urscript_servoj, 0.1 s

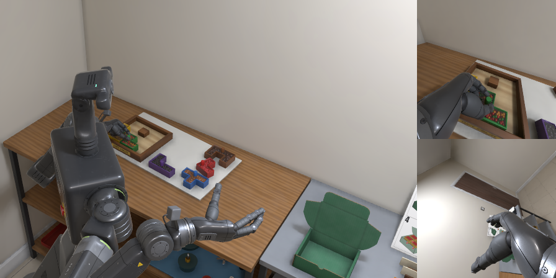R joints 97 130 -51 131 106 -36 115, 268 -432 636, 78 60 16, 62 -76 -20, 96, tips 15 -12 123, 21 106 124, 4 106 125, -13 107 122, -28 104 102. L joints -29 20 56 100 63 -45 30, 258 607 71, 69 -30 -66, -38 -92 2, 9, tips 15 -31 125, 15 -64 126, 6 -45 63, -10 -42 57, -22 -41 51. Torso joints 379. Base. Camera -180 -1186 1474, 34 72 -61, 93 -37 7
servoj([1.6919, 2.2660, -0.8915, 2.2816, 1.8511, -0.6210, 2.0147]) # right
rq_move(0) # right
set_thumb([0.015, -0.012, 0.123]) # right
set_index([0.021, 0.106, 0.124]) # right
set_middle([0.004, 0.106, 0.125]) # right
set_ring([-0.013, 0.107, 0.122]) # right
set_little([-0.028, 0.104, 0.102]) # right
servoj([-0.5128, 0.3484, 0.9711, 1.7530, 1.0939, -0.7851, 0.5234]) # left
rq_move(232) # left
set_thumb([0.015, -0.031, 0.125]) # left
set_index([0.015, -0.064, 0.126]) # left
set_middle([0.006, -0.045, 0.063]) # left
set_ring([-0.010, -0.042, 0.057]) # left
set_little([-0.022, -0.041, 0.051]) # left
set_torso([0.379])
set_base([0.000, 0.000, 0.0000])

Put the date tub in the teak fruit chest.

servoj([-0.5271, 0.3626, 0.9968, 1.8032, 1.0775, -0.8249, 0.5799]) # left
rq_move(207) # left
set_thumb([0.015, -0.023, 0.125]) # left
set_index([0.015, -0.071, 0.126]) # left
set_middle([0.006, -0.043, 0.069]) # left
set_ring([-0.010, -0.040, 0.062]) # left
set_little([-0.022, -0.040, 0.056]) # left
set_base([0.000, 0.000, -0.0001])
